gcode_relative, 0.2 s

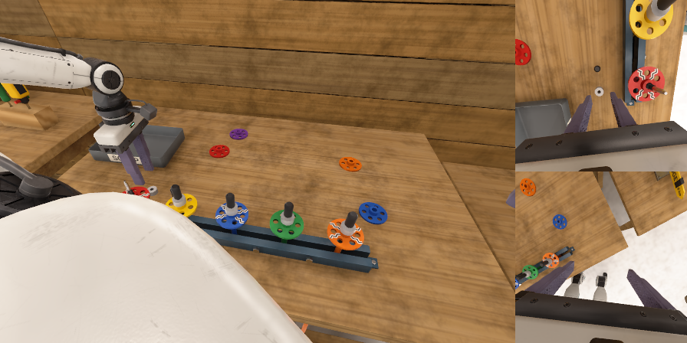R 503 -70 293, 0 0 -100, 0 -100 0, 128. L 204 619 83, 1 1 -100, -74 -68 -1, 44. Base. Head 49 42. Camera 125 63 514, 49 56 -67, 75 -66 0

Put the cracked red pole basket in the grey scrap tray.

T2 G91 G1 X-14.4 Y-22.1 Z33.5 A-0.2 B0.0 C-22.0 S44.5
